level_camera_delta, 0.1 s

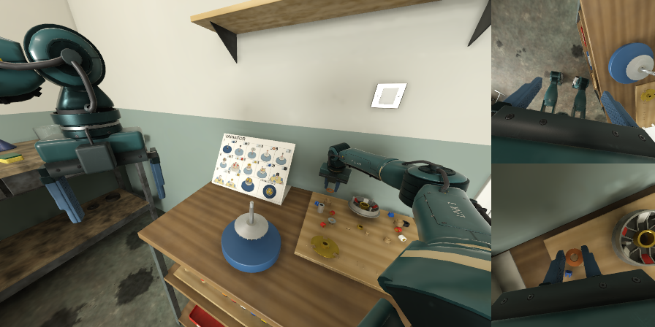R 395 419 639, 19 94 28, 78 3 -62, 31. L -214 179 231, 0 100 0, 87 0 50, 110. Base. Head -30 25. Camera 512, 0 42 91, 100 0 0

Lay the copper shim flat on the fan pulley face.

R458481471499493500499 L500500500 B500500500 E500500
